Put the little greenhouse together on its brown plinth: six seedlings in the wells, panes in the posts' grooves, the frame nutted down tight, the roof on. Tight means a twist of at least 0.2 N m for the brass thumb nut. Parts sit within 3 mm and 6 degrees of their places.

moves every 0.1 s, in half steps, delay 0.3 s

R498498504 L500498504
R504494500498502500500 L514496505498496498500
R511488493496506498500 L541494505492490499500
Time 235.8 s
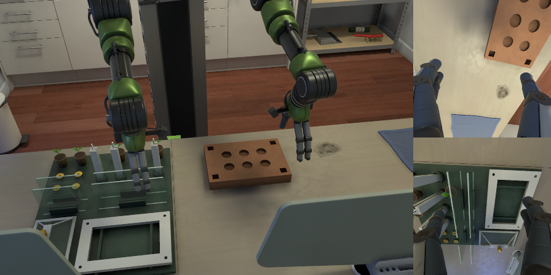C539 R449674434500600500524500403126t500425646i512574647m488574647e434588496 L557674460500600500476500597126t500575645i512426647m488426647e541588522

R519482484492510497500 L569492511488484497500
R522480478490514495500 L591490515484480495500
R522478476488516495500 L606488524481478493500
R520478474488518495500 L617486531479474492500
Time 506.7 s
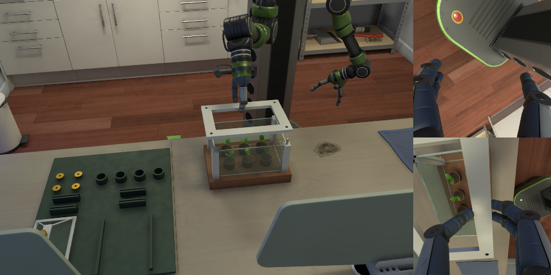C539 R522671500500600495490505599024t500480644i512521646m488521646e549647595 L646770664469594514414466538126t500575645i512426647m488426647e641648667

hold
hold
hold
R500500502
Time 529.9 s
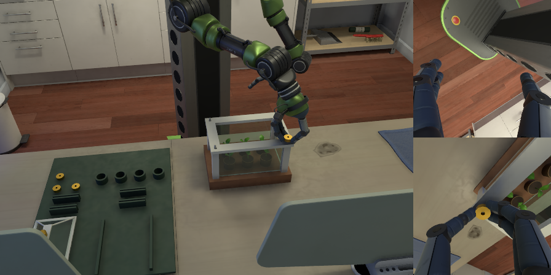C539 R555678469500600500420500560015t500483644i512515646m488515646e482609541 L559734616469594514414466538126t500575645i512426647m488426647e554612619

R499500502500456500500t500499500i500501500m500501500
R499498502500422500500t500498500i500503500m500503500
R498496500500392500500t500497500i500504500m500504500
R500494500500376500500t500497500
R501494498500368498500
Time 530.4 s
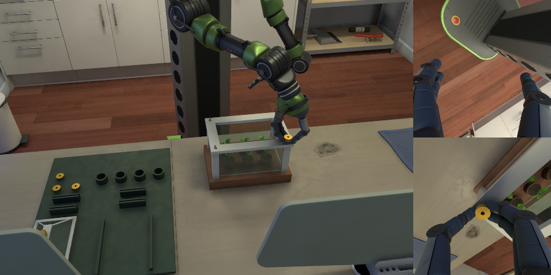C539 R555678469500600500412500548018t500481645i512516646m488516646e482609540 L559734616469594514414466538126t500575645i512426647m488426647e554612619

R502494500501366498500
R500496500501364498500i500502500m500502500
R500496500501366498500t500499500i500503500m500502500
R500496500502366500500m500502500
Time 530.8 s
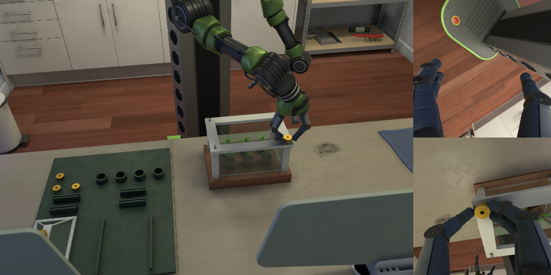C539 R555678469499600499402499479024t500478645i512519646m488519646e487606531 L559734616469594514414466538126t500575645i512426647m488426647e554612619

R500496502502366501500m500502500
R499496502500364502500
R499496502500364502500
R499496502500366502500t500499500
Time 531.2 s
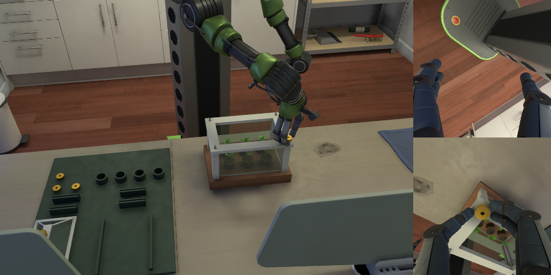C539 R555678469501600499447499415027t500477645i512522646m488521646e496599519 L559734616469594514414466538126t500575645i512426647m488426647e554612619

R499496502500366502500
R499496502500366502500
R499496502500366502500
R499496502499366502500
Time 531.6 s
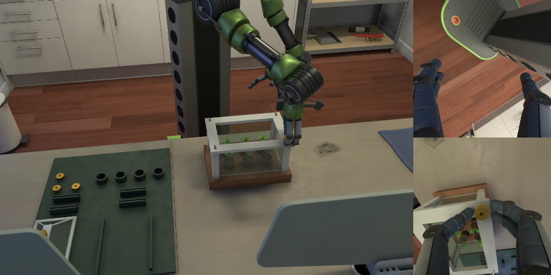C539 R555678468501600499523499403029t500477645i512522646m488522646e507590512 L559734616469594514414466538126t500575645i512426647m488426647e554612619

R499496502499364502500
R497498503497364503500
R497498503497364503500
R497498503496366501500
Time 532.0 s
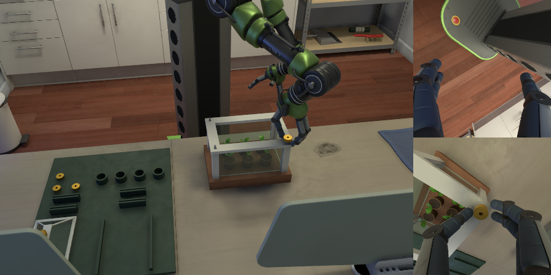C539 R556678469502600500585499448029t500476645i512522646m488522646e512588515 L560734616469594514414466538126t500575645i512426647m488426647e554612619

R499498502498366500500
R496498501498366500500
R496498501498366500500
R496498501496366501500
